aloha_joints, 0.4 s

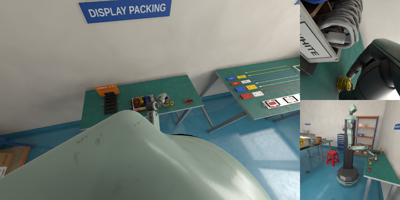R joints -60 -3 106 -40 -63 -2, 451 345 805, 56 -32 -76, 59 81 9, 16, tips 19 30 149, 21 78 150, 8 52 89, -13 48 79. Torso joints 632. Base. Head 56 59. Camera 68 56 1597, 29 43 -85, 83 -56 0
[-1.041, -0.045, 1.854, -0.701, -1.104, -0.027, 0.14, 0.019, 0.030, 0.149, 0.021, 0.078, 0.150, 0.008, 0.052, 0.089, -0.013, 0.048, 0.079, 0.632, 0.000, 0.000, 0.000, 0.972, 1.024]

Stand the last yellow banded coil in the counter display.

[-1.051, -0.064, 1.932, -0.685, -1.146, 0.015, 0.01, 0.021, 0.039, 0.147, 0.022, 0.071, 0.148, 0.008, 0.052, 0.081, -0.013, 0.048, 0.073, 0.632, 0.000, 0.000, 0.000, 0.971, 1.024]
